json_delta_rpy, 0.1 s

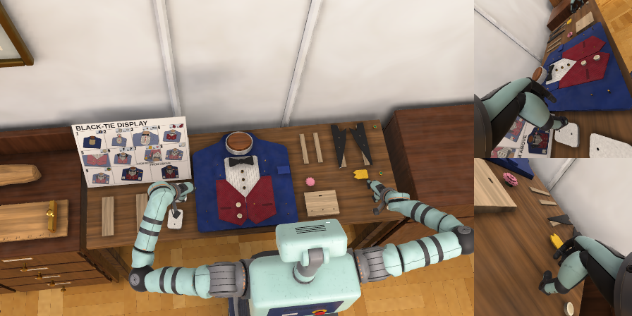R 383 -397 884, 5 1 -100, 97 22 5, 17, tips 14 19 91, 14 60 91, 5 37 62. L 398 340 1002, 0 0 -100, -61 79 0, 21, tips 13 -16 105, 13 -62 106, 6 -36 62. Base. Camera -231 279 2761, 40 -7 -91, -11 -99 3

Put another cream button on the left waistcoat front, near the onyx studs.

{"right": {"position": {"x": 0.3, "y": -15.7, "z": -0.5}, "rotation": {"roll": -0.1, "pitch": 0.0, "yaw": -2.2}}}
